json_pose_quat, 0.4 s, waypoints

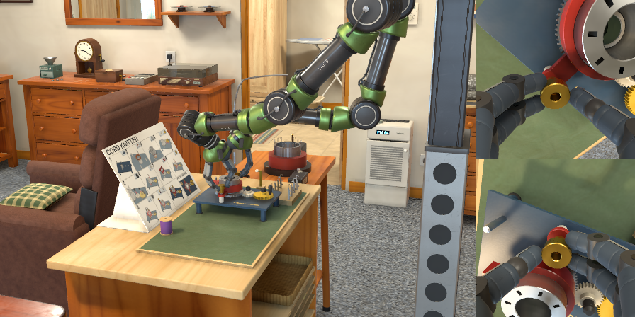R 588 -96 120, 11 5 -99, -90 -42 -12, 20, tips 0 -20 145, 12 17 146, -12 17 147. L 588 54 121, -9 -8 -99, -75 -65 12, 20, tips 0 21 145, 12 -16 146, -12 -16 147. Base. Camera -162 1936 795, 33 -90 -28, -94 -34 -1
{"right": {"position": [0.588, -0.096, 0.120], "rotation": [0.051, -0.842, 0.535, -0.033], "gripper": 0.020, "thumb": [0.000, -0.020, 0.145], "index": [0.012, 0.017, 0.146], "middle": [-0.012, 0.017, 0.147]}, "left": {"position": [0.588, 0.054, 0.121], "rotation": [0.056, 0.909, -0.413, -0.024], "gripper": 0.020, "thumb": [0.000, 0.021, 0.145], "index": [0.012, -0.016, 0.146], "middle": [-0.012, -0.016, 0.147]}, "base": [0.000, 0.000, 0.000]}

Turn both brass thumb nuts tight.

{"right": {"position": [0.588, -0.096, 0.125], "rotation": [0.058, -0.988, 0.143, -0.009], "gripper": 0.024, "thumb": [0.000, -0.022, 0.145], "index": [0.012, 0.019, 0.146], "middle": [-0.012, 0.018, 0.147]}, "left": {"position": [0.587, 0.054, 0.125], "rotation": [0.061, 0.998, -0.008, 0.001], "gripper": 0.022, "thumb": [0.000, 0.022, 0.145], "index": [0.012, -0.017, 0.146], "middle": [-0.012, -0.016, 0.146]}}
